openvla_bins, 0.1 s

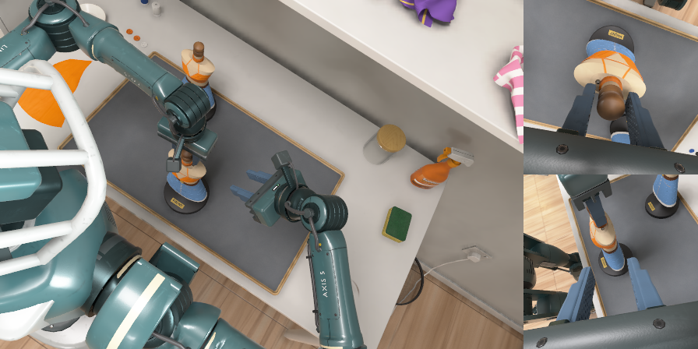R -35 17 776, -65 -22 72, 65 -65 39, 38. L -165 -45 849, -18 36 92, -88 -48 1, 35. Base. Camera 1074, 18 -36 -92

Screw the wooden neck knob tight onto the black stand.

128 128 128 128 128 128 88 128 128 128 136 113 90 81 128 128 128
